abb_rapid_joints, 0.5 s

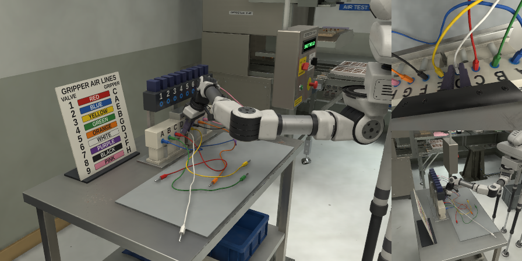R joints -32 92 85 91 -73 -77 -48, 875 -150 109, 43 -10 -90, 22 98 -1, 13. Torso joints 683. Base. Camera 346 1189 652, 32 -88 -35, -94 -34 0
MoveAbsJ [-32.1,91.7,85.0,90.6,-73.0,-76.7,-47.7], vmax, fine, tool0;
g_MoveTo 12.6;
Set_torso [683.4];
Set_base [0.0,0.0,0.0];

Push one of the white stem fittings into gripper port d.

MoveAbsJ [-32.9,92.1,84.5,92.3,-73.3,-77.6,-48.6], vmax, fine, tool0;
g_MoveTo 25.4;
Set_base [-0.2,0.1,0.0];
